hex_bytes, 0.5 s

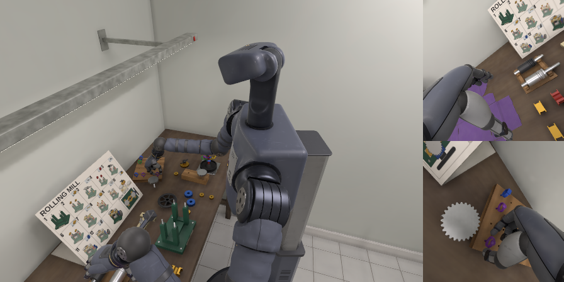R -307 935 1084, 28 95 12, -95 26 14, 16, tips 15 25 124, 15 68 125, 7 44 74, -10 40 66, -21 39 60. L -266 692 382, 0 100 0, 96 0 -30, 96, tips 15 12 123, 21 -106 124, 4 -106 125, -13 -107 122, -28 -104 102. Base. Camera 981, 0 55 84, 100 -1 0

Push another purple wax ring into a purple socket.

800800800800800800EF680084D801813785802800800800800800800800800800800800800800800800000800800800800800800800800800800800800800800800800800800
